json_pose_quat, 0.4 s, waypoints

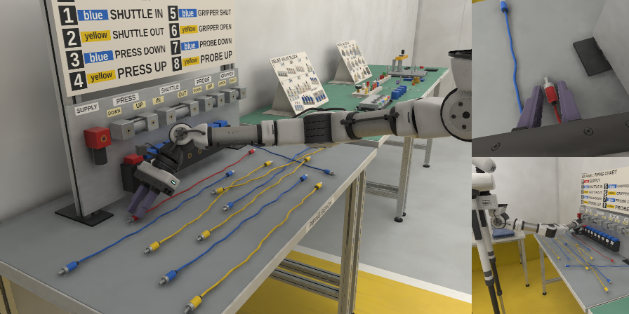R 942 236 26, 19 69 -70, 98 -14 12, 23. Base. Camera 231 880 488, 50 -80 -33, -85 -53 -3
{"arm": {"position": [0.942, 0.236, 0.026], "rotation": [0.207, -0.683, -0.620, -0.326], "gripper": 0.023}, "base": [0.000, 0.000, 0.000]}

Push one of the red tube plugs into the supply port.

{"arm": {"position": [0.942, 0.235, 0.017], "rotation": [0.205, -0.684, -0.620, -0.327]}}
